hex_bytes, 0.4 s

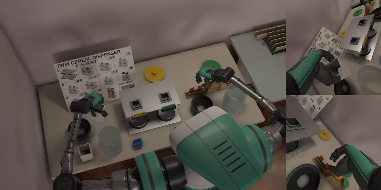R 285 1550 977, -6 100 1, -61 -5 79, 15, tips 15 32 124, 24 61 125, 7 62 125, -10 40 66, -21 39 59. L -250 1435 763, -4 100 1, -32 0 -95, 54, tips 15 -13 124, 23 -82 125, 6 -82 125, -10 -42 56, -22 -41 51. Base. Camera 2464, -2 86 50, 100 2 0

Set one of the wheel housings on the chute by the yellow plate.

800800800800800800D88800800800800800800800800800800800800800800800A2260C77581F823BA395D800800800800800800800800800800800800800800800800800800
